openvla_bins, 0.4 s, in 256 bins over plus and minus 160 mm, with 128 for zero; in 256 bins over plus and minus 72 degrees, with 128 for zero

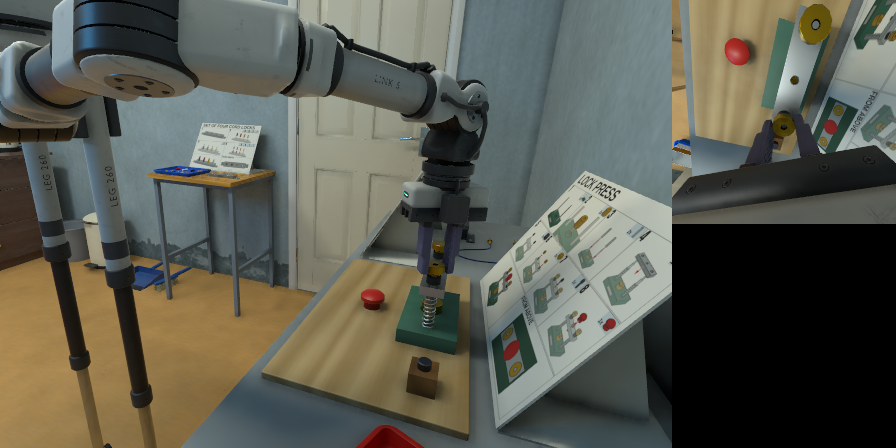R 149 60 537, -3 96 29, 99 -1 15, 28. Base. Camera 352, 4 -95 -29

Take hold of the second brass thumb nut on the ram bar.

128 128 128 127 161 138 101 128 128 128
